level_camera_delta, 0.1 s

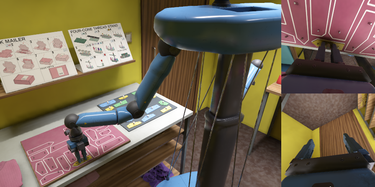R 728 674 1440, -17 82 54, -95 0 -30, 94. L -322 808 811, 9 99 -11, 78 0 63, 22. Base. Camera 846, -1 46 89, 100 2 0

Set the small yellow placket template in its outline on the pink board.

R500500500 L500500500500500500504 B500500500
